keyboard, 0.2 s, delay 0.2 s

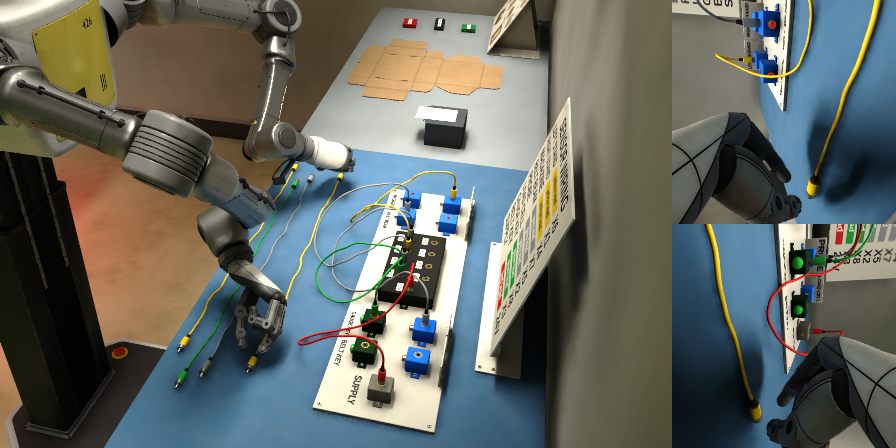R -141 885 898, -19 61 -77, 97 0 -24, 7, tips 16 33 134, 17 67 135, 7 47 80, -11 43 71. L 14 884 1523, 19 61 77, -97 0 24, 8, tips 16 -33 135, 17 -67 135, 7 -47 80, -11 -43 71. Base. Camera 926, 0 57 82, 100 -1 0

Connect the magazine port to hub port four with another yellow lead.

R> a1 f10 k1 j1 L> f11 w1 i1 x1
